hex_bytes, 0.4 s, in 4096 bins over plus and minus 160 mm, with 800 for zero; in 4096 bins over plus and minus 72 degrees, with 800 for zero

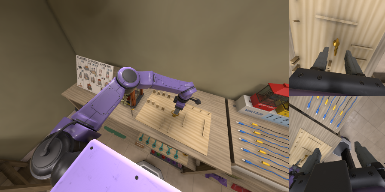R 611 293 82, 0 100 0, 32 0 -95, 94. L 235 590 366, 0 100 0, -49 0 -87, 45. Base. Head 26 50. Camera 692, 0 77 64, 100 0 0

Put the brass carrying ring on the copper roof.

8008008008008008000007FF7F4899800800800862800800800800800
